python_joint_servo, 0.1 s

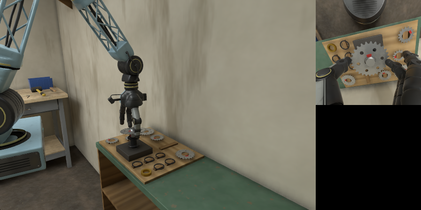R joints 11 16 16 130 -9 35 -71, 532 24 139, -1 -1 -100, 12 99 -1, 97, tips 0 -61 176, 30 100 173, 0 60 178, -30 110 169. Torso joints 543. Camera 205 -837 505, 45 85 -28, 88 -47 -2
arm.servo_j([0.189, 0.288, 0.274, 2.262, -0.151, 0.616, -1.246])
arm.gripper.move(0.097)
arm.move_thumb(0.000, -0.061, 0.176)
arm.move_index(0.030, 0.100, 0.173)
arm.move_middle(0.000, 0.060, 0.178)
arm.move_ring(-0.030, 0.110, 0.169)
torso.move(0.543)

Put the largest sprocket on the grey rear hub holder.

arm.servo_j([0.273, 0.294, 0.319, 2.273, -0.051, 0.586, -1.371])
arm.gripper.move(0.083)
arm.move_thumb(0.000, -0.057, 0.177)
arm.move_middle(0.000, 0.051, 0.178)
arm.move_ring(-0.030, 0.111, 0.168)
